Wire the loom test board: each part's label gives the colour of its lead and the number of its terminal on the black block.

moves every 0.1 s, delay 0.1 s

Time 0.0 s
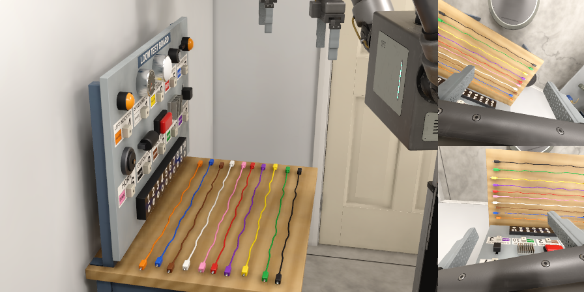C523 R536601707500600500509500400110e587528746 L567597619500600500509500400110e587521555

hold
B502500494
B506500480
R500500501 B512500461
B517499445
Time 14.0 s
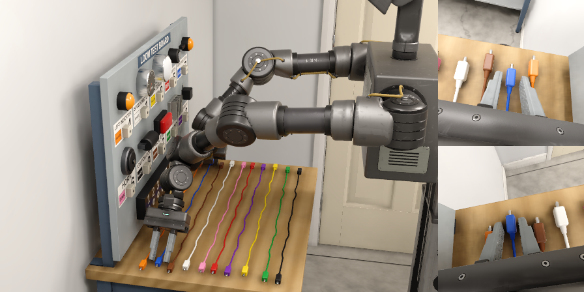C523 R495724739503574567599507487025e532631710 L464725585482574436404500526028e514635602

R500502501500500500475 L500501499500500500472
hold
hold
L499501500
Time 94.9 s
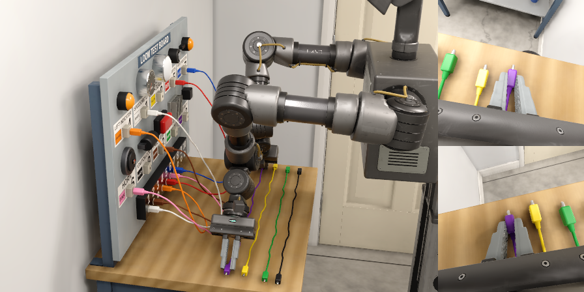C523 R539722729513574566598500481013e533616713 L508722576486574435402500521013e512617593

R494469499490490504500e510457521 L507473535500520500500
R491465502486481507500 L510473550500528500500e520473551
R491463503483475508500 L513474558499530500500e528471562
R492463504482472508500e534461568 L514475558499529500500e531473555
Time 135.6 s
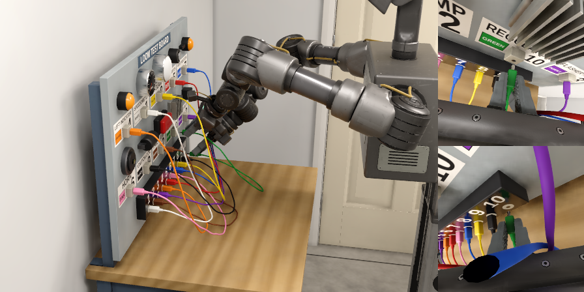C523 R479704709427564476517550585013e564636775 L474680697439570538518466592013e522603616

R481499504 L481500505
R480499504 L480500505
L482500505
R489499503 L488500504
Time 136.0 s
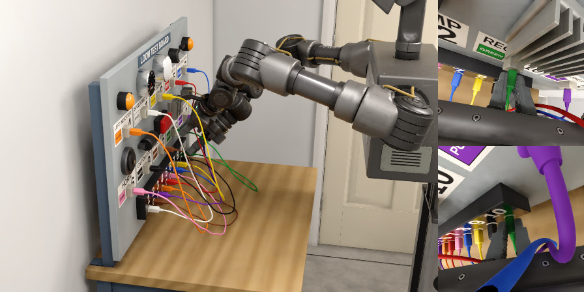C523 R478704709428566476517550585013e563636773 L473680697441572537518467593013e522604617

R494499502e501498501 L493500503
R498499500e502496503 L498500502
R502499499e502498502 L501500500
R502499499e502500502 L502500500
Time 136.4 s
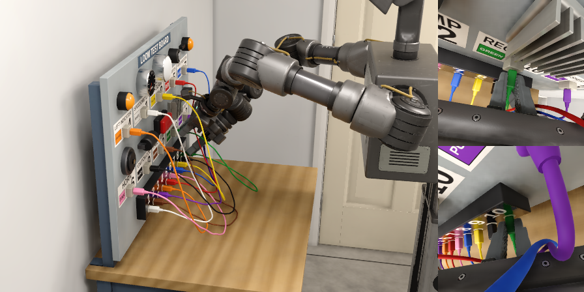C523 R478704709428565476517550585013e563635774 L473680697440570538518466592013e522603616

R502499499e501502500
L501499500
hold
hold
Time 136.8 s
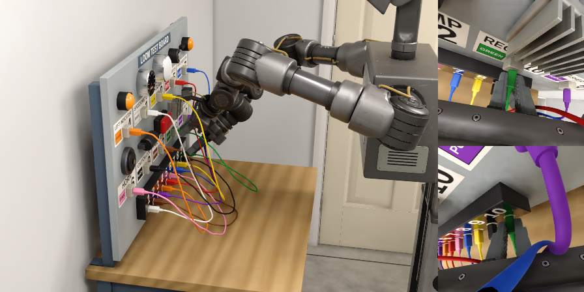C523 R478704709427564477517550585013e563635774 L473680697439570538518466592013e522603616

hold
R502499499500500500511 L502499500500500500511
hold
hold
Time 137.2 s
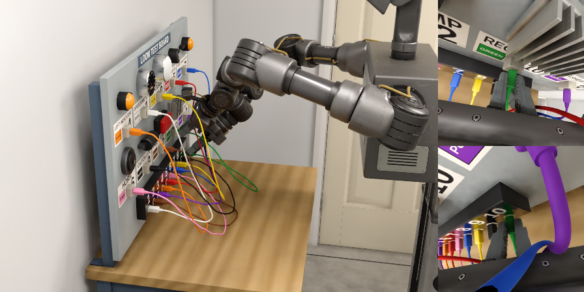C523 R478704709427564477517550585024e564635774 L473680697440570538518466592020e522603616

hold
R501499501 L500499499
R506495502 L504495496
R514487504 L510488493
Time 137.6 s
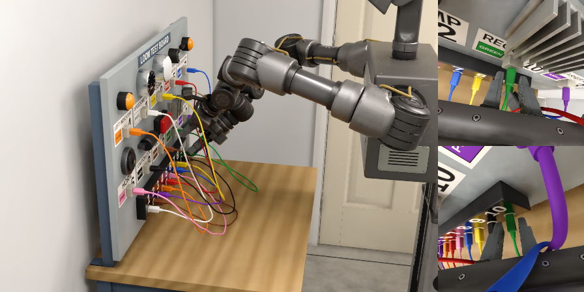C523 R479703709427564477517550585024e564635775 L474680697439570538518466592024e522602615

R529474509 L523476487e503474489
R542463512 L535469482e506465486
R553459512 L546467479e509462486
R557462510500499499500 L552473479e511466491
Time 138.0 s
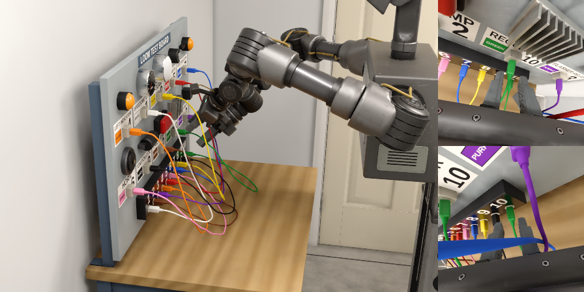C523 R494690714427564477517550585024e575627784 L486669691439570538519466592024e524590610

R558471505499498496500 L554483482e514472499
R556479501499496493500 L552492485e515478507
R551490496498492487500 L551499485e516482512
R546496493496489482536 L550500483500500500536e518482515
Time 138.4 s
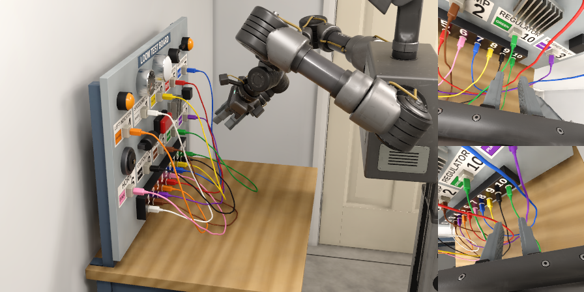C523 R516681715434570472516550585024e588618790 L508664684439570538519466592024e530581612

R541501492496488479500 L545500479
R536501491496488479500 L539500476
R525501493496488480500 L525500477
R514501495496490482500 L512500481
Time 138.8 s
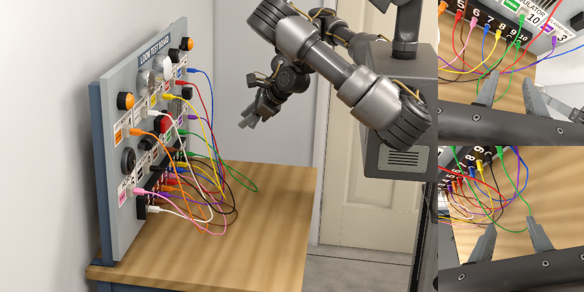C523 R530681712461582459516550585060e591614791 L523664676439569539519465592059e536574616

R505501498497493487500 L503500487
R501501499 L500501491
R500501500500499498500
hold
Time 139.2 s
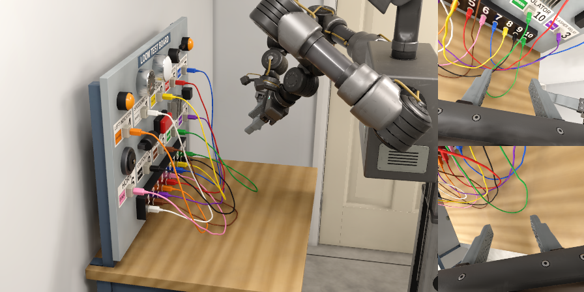C523 R532682712473585455517550585060e589613790 L524664672439570538519465592060e536573614

hold
hold
hold
hold
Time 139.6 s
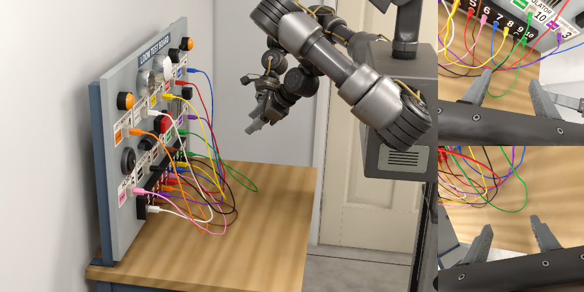C523 R532682712473585455517550585060e589613790 L524664672439570538519466592060e536573614

hold
hold
hold
hold
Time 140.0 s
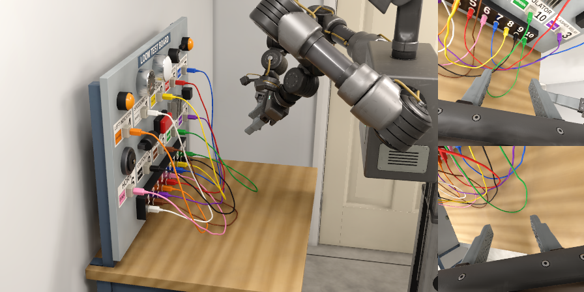C523 R532682712473585455517550585060e589613790 L524664672439570538519466592060e536573614

hold
hold
hold
hold
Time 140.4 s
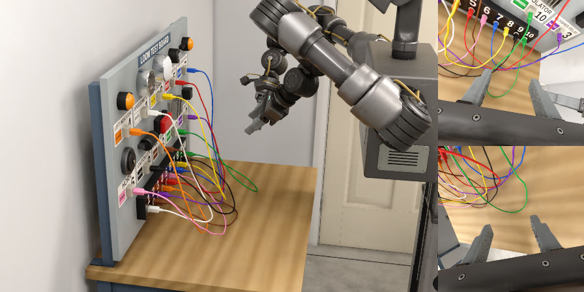C523 R532682712473585455517550585060e589613790 L524664672439570538519466592060e536573614

done
